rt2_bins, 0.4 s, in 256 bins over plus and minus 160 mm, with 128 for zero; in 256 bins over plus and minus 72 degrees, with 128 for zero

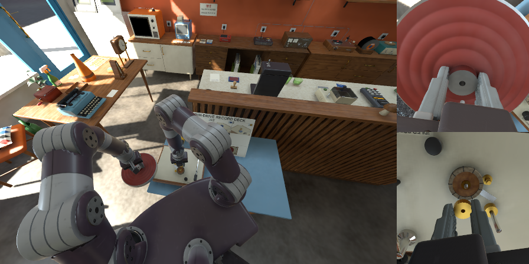R 343 -102 122, -1 0 -100, 41 91 0, 22. L 419 126 192, 1 0 -100, 0 -100 0, 38. Base. Camera 6 -35 925, 51 -29 -81, -49 -87 0

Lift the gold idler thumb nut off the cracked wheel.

0 149 104 113 128 128 82 212 128 128 128 128 128 128 181 128 128 128
